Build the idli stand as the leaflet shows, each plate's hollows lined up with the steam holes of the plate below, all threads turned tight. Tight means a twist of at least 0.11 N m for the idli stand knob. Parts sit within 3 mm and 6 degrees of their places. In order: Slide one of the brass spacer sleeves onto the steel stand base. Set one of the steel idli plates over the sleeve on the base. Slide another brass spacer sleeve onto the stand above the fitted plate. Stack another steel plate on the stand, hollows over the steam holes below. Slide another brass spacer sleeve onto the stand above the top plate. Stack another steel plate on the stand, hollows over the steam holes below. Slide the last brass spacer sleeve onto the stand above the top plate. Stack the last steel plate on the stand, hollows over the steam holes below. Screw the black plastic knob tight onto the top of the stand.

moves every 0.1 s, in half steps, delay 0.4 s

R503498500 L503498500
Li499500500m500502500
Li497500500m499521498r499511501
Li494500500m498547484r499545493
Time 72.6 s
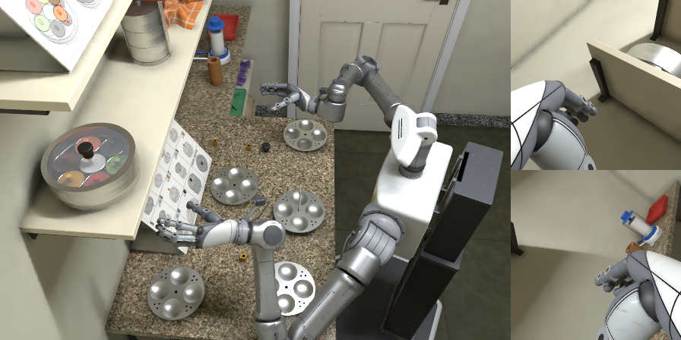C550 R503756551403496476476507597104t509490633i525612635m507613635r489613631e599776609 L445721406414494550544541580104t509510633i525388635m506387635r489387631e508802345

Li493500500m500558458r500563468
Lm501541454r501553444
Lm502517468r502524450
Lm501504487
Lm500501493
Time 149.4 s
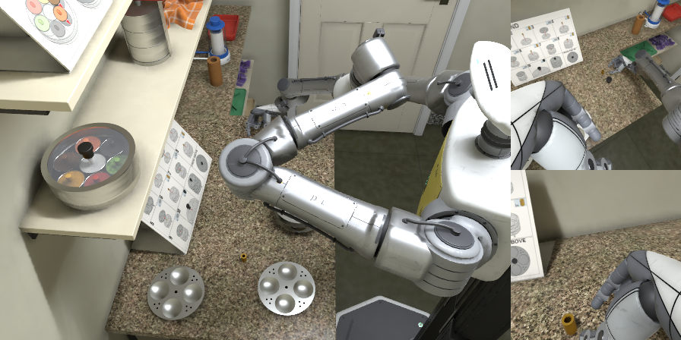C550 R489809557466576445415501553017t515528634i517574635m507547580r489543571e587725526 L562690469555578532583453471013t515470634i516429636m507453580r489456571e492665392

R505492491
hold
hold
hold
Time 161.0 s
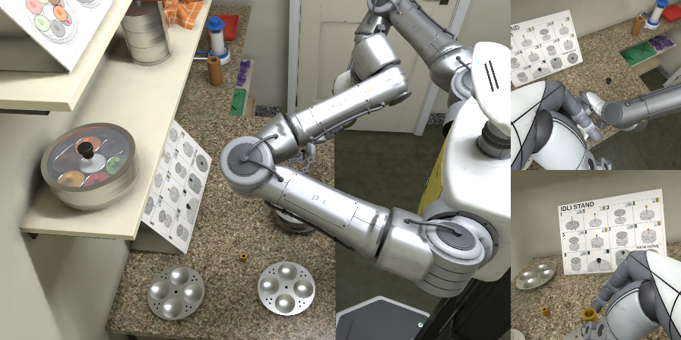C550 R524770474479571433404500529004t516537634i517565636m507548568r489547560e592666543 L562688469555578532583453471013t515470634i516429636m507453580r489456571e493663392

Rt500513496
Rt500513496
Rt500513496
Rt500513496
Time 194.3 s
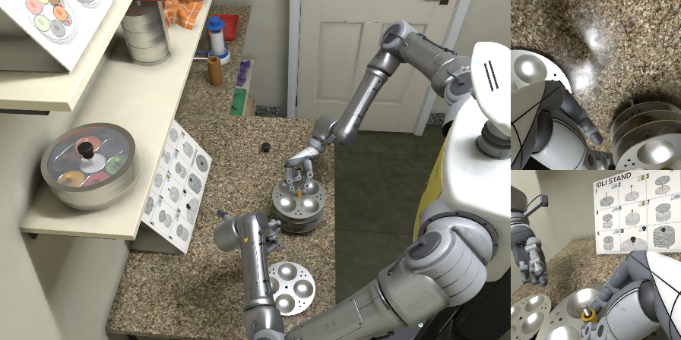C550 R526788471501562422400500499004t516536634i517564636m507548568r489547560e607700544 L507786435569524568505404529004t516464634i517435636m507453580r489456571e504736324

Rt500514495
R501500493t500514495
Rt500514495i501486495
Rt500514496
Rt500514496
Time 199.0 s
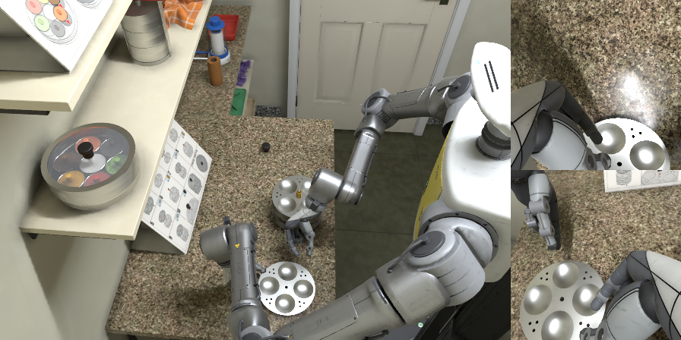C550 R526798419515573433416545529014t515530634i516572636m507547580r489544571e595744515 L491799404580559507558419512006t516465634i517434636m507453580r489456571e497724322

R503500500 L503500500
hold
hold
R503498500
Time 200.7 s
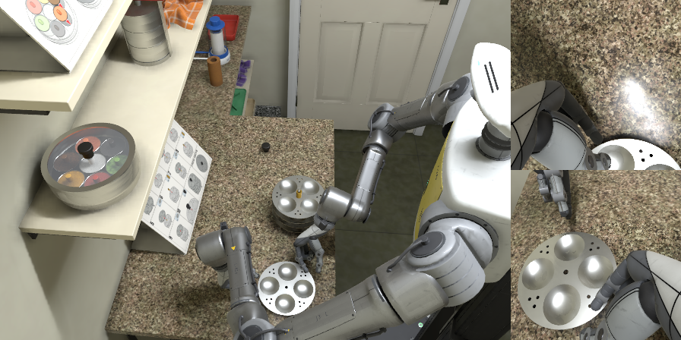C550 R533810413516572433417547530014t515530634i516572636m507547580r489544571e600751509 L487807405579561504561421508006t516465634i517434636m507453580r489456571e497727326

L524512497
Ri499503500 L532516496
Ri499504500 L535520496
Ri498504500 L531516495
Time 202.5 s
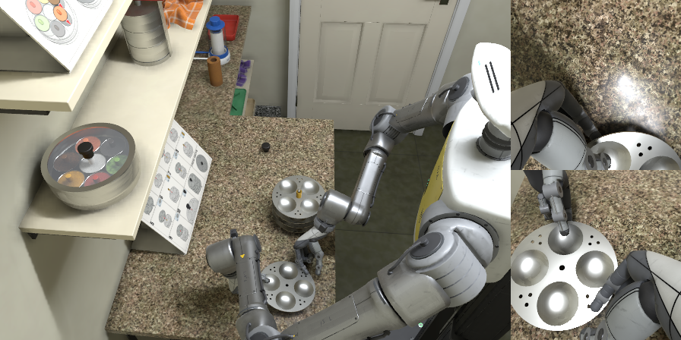C550 R533814413516572433417546530012t515530634i517569635m507547580r489544571e601753508 L494814404582558505557418505006t516465634i517434636m507453580r489456571e501732324

Lt501496500i501505500
Ri497508501 Lt501496500i501506500
Ri498509501 Lt501496500i501506500
Lt500497500i500505500
Lt500497500i500505499
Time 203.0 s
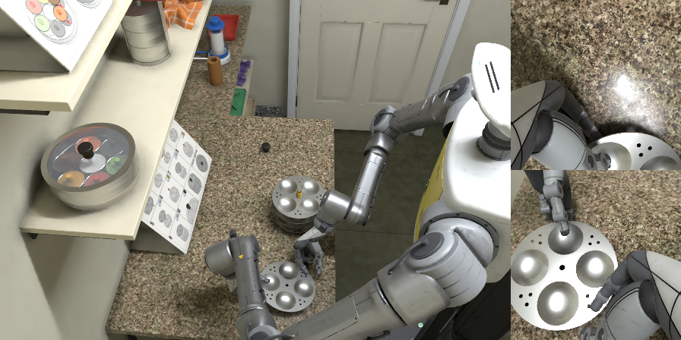C550 R533814413516572432417546530013t515530634i516570635m507547580r489544571e601753508 L494814404582557505557418504005t516465634i517434636m507453580r489456571e501732324

R502492501 Lt501496500i500502499
R502470501 Lt500494498i501508497
R517452499501500498500i498507501e491484516 Lt502482493i504520492m500500497r500500497
R552444494i498503501e513486522 Lt503472487i506532484
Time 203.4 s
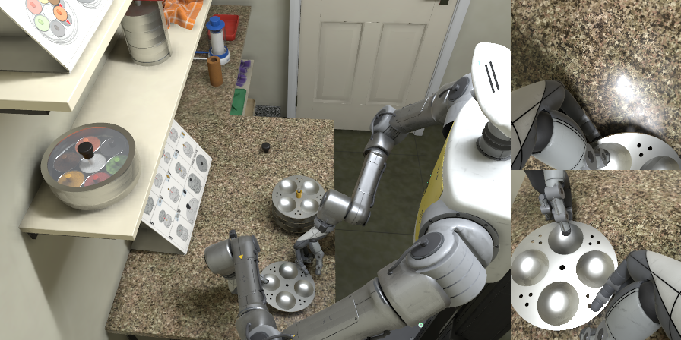C550 R533814413516572432417546530013t515530634i516570635m507547580r489544571e601753508 L494814404582557505557418504000t517460634i518442636m507453580r489456571e501732324

R580448492i501495500 L504494501501500498500t504469484i507532482m500500496r500500497
R590454492i501492499 L503486500501500493500t504468484i507532482m500500497r500500497
R570466494 L503478500500500487500t504468484m500500497r500500497
R537484497 L500474500501500483500t504469485m500500497r500500497
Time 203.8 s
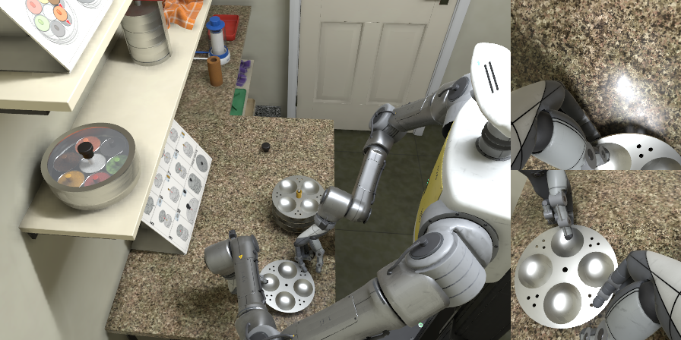C550 R534809413516572433417547530017t515530634i515578636m507547580r489544571e601751510 L494814404582557505557418504000t517458634i518444635m507453579r489456570e501732324

L497472500501500480500t504468484i507531483m500500497r500499497
L496472499501500480500t504468484m500500497r500499497
L498474499501500483500t504468484m500500497r500499497
L502476501502500486500t504468484m500500497
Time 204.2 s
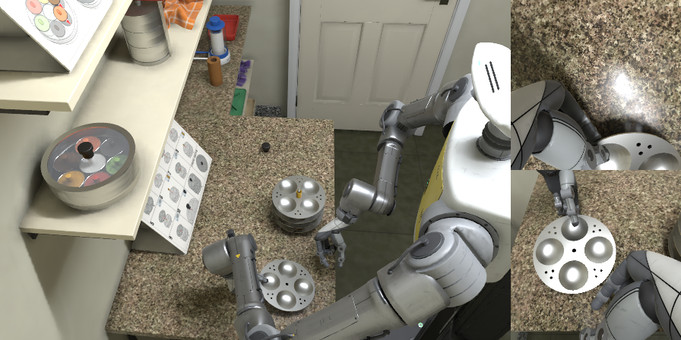C550 R549800412516573433417546531014t515530634i516572636m507547580r489544571e610751512 L495811404585553505553415503000t517458634i518445635m507452574r489456566e500731324

L503482500501500490500t504468484m500499497r500499498
L503490500t504468484
L503496500500500497500t504468484r500498499
Lt504468484
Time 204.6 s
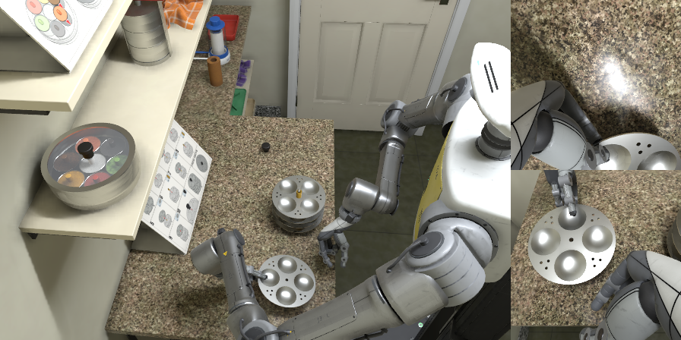C550 R550800412517572433417547530013t515530634i516572636m507547580r489544571e611751513 L494807404590543505543410503000t517458634i518445635m507452571r489455563e499730326

Lt504468484
Lt504467484
Lt504467484
L503500497t504467484
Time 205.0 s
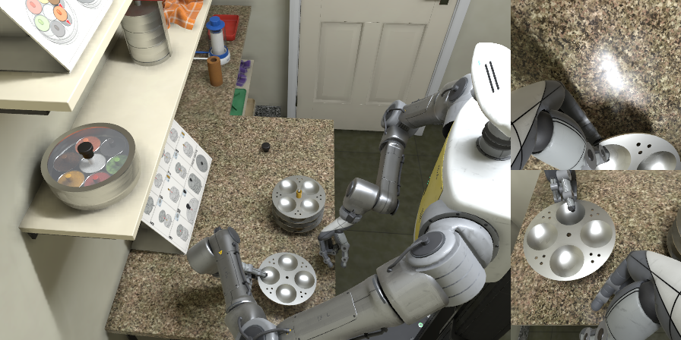C550 R550800412517572433417547530013t515530634i516572636m507547580r489544571e611751513 L494803404593537506537407502000t517458634i518445635m507451568r489454560e498729327

Lt504467483i506531483
Lt504467483
Lt504467483
Lt504467484
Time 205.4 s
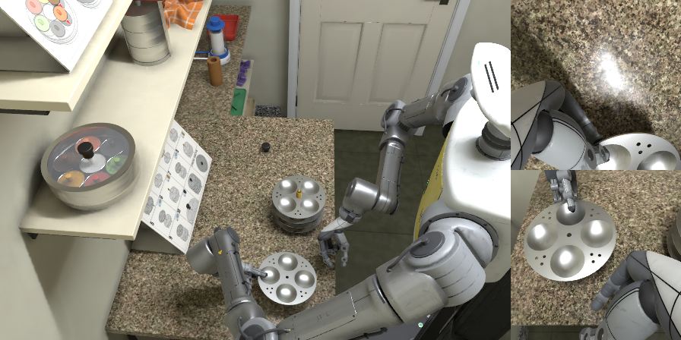C550 R550800412517572433417547530013t515530634i516572636m507547580r489544571e611751513 L494804404593537506537407502000t517458634i518445635m507451568r489453560e498729327

R503500503 Lt504468484i506531483
R510500513 Lt504468484
R516500527e515482526 L502496501498502499500t504467484
R522500537e521476534 L502488504497502500500t504467483
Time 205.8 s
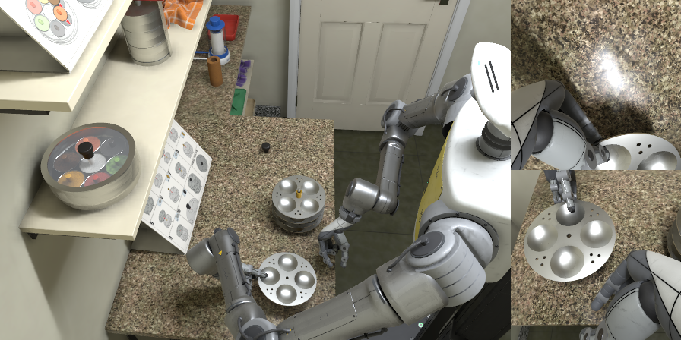C550 R550800412517572433417547530013t515530634i516572636m507547580r489544571e611751513 L494804403593537506537407502000t517458634i518445635m507451568r489453560e499729327

R523500538 L501478514497504500500t504467483e489486517
R518498525 L497460537t504467483e482480534
R508498509 L492442562t504467483
L494434579501500496500t504467483
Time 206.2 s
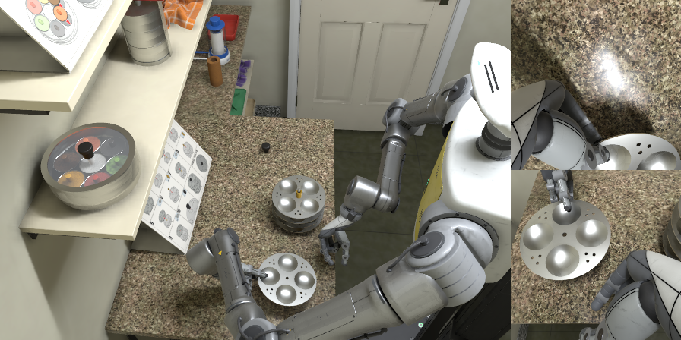C550 R552800414517572433417547530013t515530634i516572636m507547580r489544571e613750515 L494804403593537505537407502000t517458634i518445635m507451568r489453560e498729327

L496436588t504467483
L501438595504500495500t504467483
L507440597504500495500t504467483
L512446597504500495500t504467483
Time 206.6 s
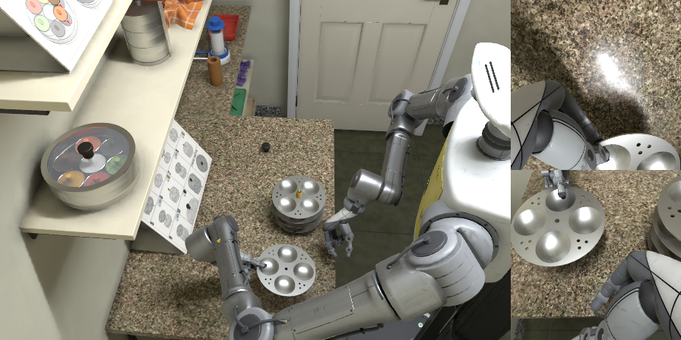C550 R555800420516572433417547530013t515530634i516572636m507547580r489544571e617747519 L493796411593537503537407503000t517458634i518445635m507451568r489453560e495726333

L517450598504500495500t504467483
L521454599504498495500t504467483
L527460599502498494500t504467483
L532470595502498494500t504467483
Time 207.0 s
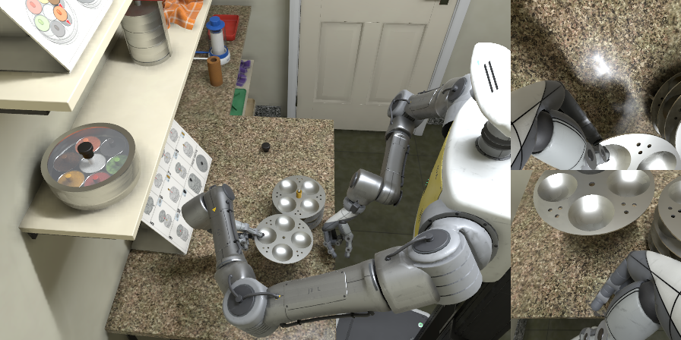C550 R554800420517572433417547530013t515530634i516572636m507547580r489544571e617747519 L493784430594534504534406501000t517458634i518445635m507451568r489453560e492722348

L537478589504498495500t504467483e519484586
L539488578t504467483
L538498561503498497500t504467483
L530510541t504467483
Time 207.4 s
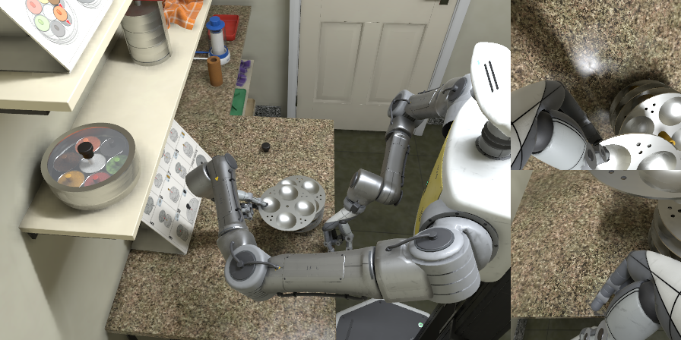C550 R554800420517572433417547530013t515530634i516572636m507547580r489544571e617747519 L496776448595531505531405499000t517458634i518445635m507451568r489453560e493719366

L521516525t504467483
L512512510501500498500t504467483
Lt504467483
Lt504467483
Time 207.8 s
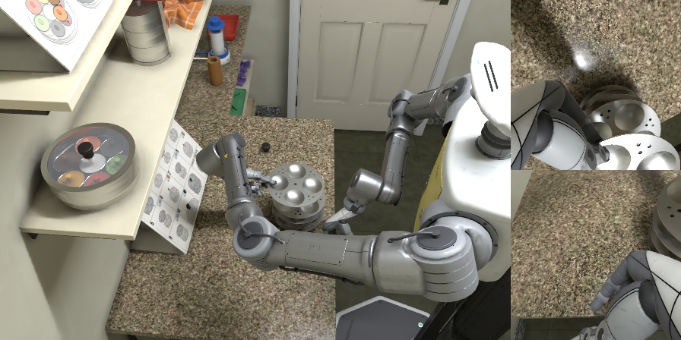C550 R555800420517572433417547530013t515530634i516572636m507547580r489544571e617747519 L504772468596528506528404498000t517458634i518445635m507451568r489453560e498717382

Lt504467483
Lt504467483
Lt504467483
L501496496t504467483
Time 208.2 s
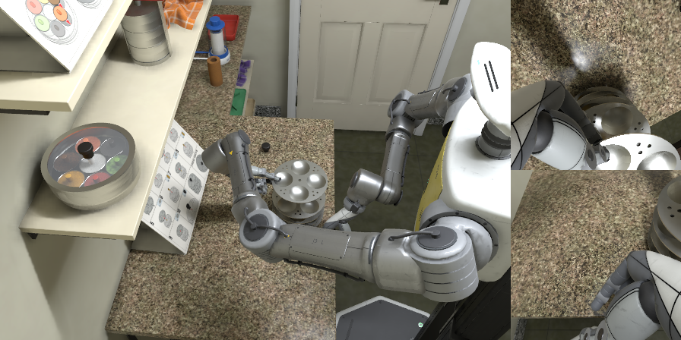C550 R554800420517572433417547530013t515530634i516572636m507547580r489544571e617747519 L507775472596527506527404498000t517458634i518445635m507451568r489453560e500718386

R501500496 L500496494t504467483
Lt504467483
Lt504467483
Lt504467483
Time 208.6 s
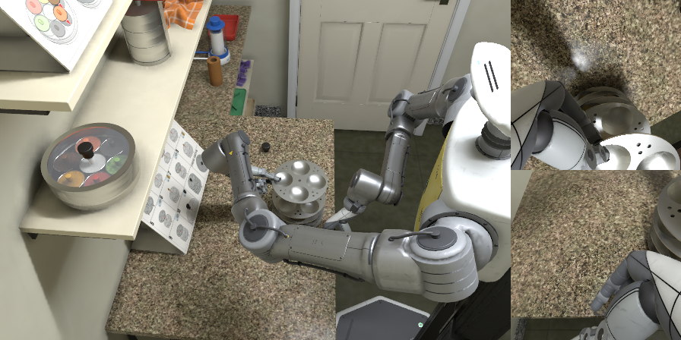C550 R554800420517572433417547530013t515530634i516572636m507547580r489544571e617747519 L507775472596527506527404497000t517458634i518445635m507451568r489453560e500718386

Lt504467483
L504502495t504467483
L504512495t504467483
L504524495t504467483
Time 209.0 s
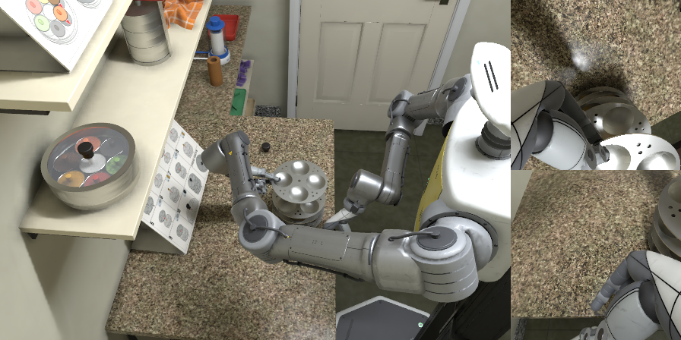C550 R554800420517572433417547530013t515530634i516572636m507547580r489544571e617747519 L507775471596527506527404497000t517458634i518445635m507451568r489453560e500718386

L503530497503500500500t504467483
L503530497t504467483i506530484
L503524497t504467483
L503518497t504467483
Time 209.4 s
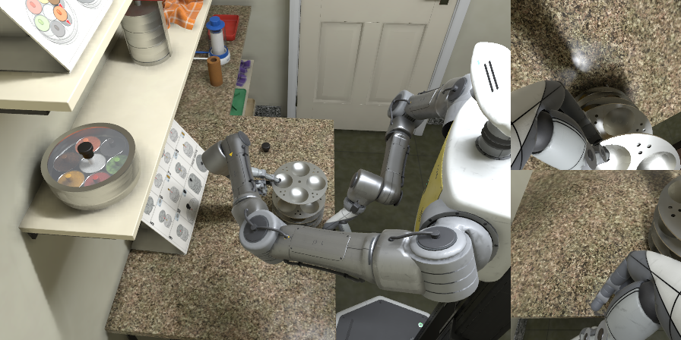C550 R554800420517572433417547530013t515530634i516572636m507547580r489544571e617747519 L507777471596527506527404497000t517458634i518445635m507451568r489453560e500718386

L503512497t504467483
L503510497t504467483
L501508496t504467483
L501506496t504467483
